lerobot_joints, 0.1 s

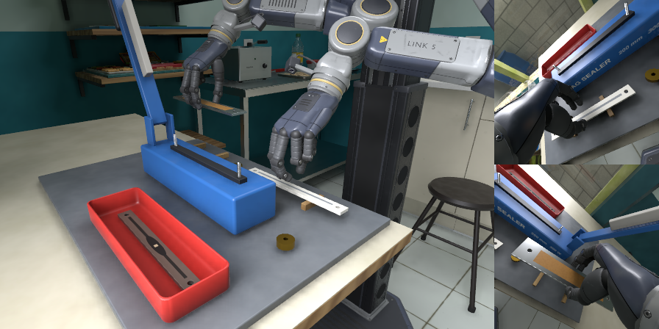R joints -82 58 112 132 -22 -76 -60, 373 -185 145, 0 -2 -100, 100 5 0, 37, tips 15 21 125, 24 73 126, 6 73 125, -10 43 56, -22 42 51. L joints 67 32 -118 117 -4 -81 62, 382 99 63, 0 0 -100, -100 -1 0, 26, tips 15 -26 125, 24 -67 125, 7 -66 125, -10 -41 66, -21 -39 60. Torso joints 715. Base. Camera 773 451 286, -59 -72 -38, -77 64 -1
{"right_j1.pos": -81.7, "right_j2.pos": 58.2, "right_j3.pos": 111.9, "right_j4.pos": 132.3, "right_j5.pos": -21.5, "right_j6.pos": -75.9, "right_j7.pos": -59.5, "right_grip.pos": 39, "right_thumb_x.pos": 15.3, "right_thumb_y.pos": 20.7, "right_thumb_z.pos": 124.7, "right_index_x.pos": 24.3, "right_index_y.pos": 72.6, "right_index_z.pos": 125.6, "right_middle_x.pos": 6.4, "right_middle_y.pos": 72.7, "right_middle_z.pos": 125.0, "right_ring_x.pos": -10.0, "right_ring_y.pos": 43.4, "right_ring_z.pos": 55.8, "right_little_x.pos": -21.7, "right_little_y.pos": 41.7, "right_little_z.pos": 50.7, "left_j1.pos": 66.5, "left_j2.pos": 32.5, "left_j3.pos": -118.2, "left_j4.pos": 116.8, "left_j5.pos": -3.8, "left_j6.pos": -80.8, "left_j7.pos": 61.5, "left_grip.pos": 27, "left_thumb_x.pos": 14.7, "left_thumb_y.pos": -26.2, "left_thumb_z.pos": 124.7, "left_index_x.pos": 23.9, "left_index_y.pos": -67.3, "left_index_z.pos": 125.3, "left_middle_x.pos": 6.5, "left_middle_y.pos": -66.4, "left_middle_z.pos": 124.9, "left_ring_x.pos": -9.9, "left_ring_y.pos": -40.7, "left_ring_z.pos": 65.7, "left_little_x.pos": -21.4, "left_little_y.pos": -39.1, "left_little_z.pos": 59.5, "t1.pos": 715.3, "forward.pos": 0.0, "left.pos": 0.0, "turn_left.pos": 0.0}

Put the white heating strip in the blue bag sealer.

{"right_j1.pos": -81.7, "right_j2.pos": 58.2, "right_j3.pos": 111.9, "right_j4.pos": 132.3, "right_j5.pos": -21.6, "right_j6.pos": -75.9, "right_j7.pos": -59.5, "right_grip.pos": 23, "right_thumb_x.pos": 16.9, "right_thumb_y.pos": 38.5, "right_thumb_z.pos": 120.8, "right_index_x.pos": 22.6, "right_index_y.pos": 63.7, "right_index_z.pos": 123.3, "right_middle_x.pos": 6.3, "right_middle_y.pos": 64.4, "right_middle_z.pos": 122.1, "right_ring_x.pos": -10.1, "right_ring_y.pos": 43.7, "right_ring_z.pos": 55.6, "right_little_x.pos": -21.1, "right_little_y.pos": 40.9, "right_little_z.pos": 51.4, "left_j1.pos": 67.4, "left_j2.pos": 32.8, "left_j3.pos": -119.8, "left_j4.pos": 115.5, "left_j5.pos": -4.3, "left_j6.pos": -79.1, "left_j7.pos": 62.5, "left_grip.pos": 34, "left_thumb_x.pos": 14.7, "left_thumb_y.pos": -22.7, "left_thumb_z.pos": 124.7, "left_index_x.pos": 23.9, "left_index_y.pos": -71.3, "left_index_z.pos": 125.3, "left_middle_x.pos": 6.6, "left_middle_y.pos": -71.0, "left_middle_z.pos": 124.9, "left_ring_x.pos": -9.9, "left_ring_y.pos": -40.6, "left_ring_z.pos": 64.9, "left_little_x.pos": -21.0, "left_little_y.pos": -39.2, "left_little_z.pos": 59.3, "t1.pos": 715.3, "forward.pos": 0.0, "left.pos": 0.0, "turn_left.pos": 0.0}
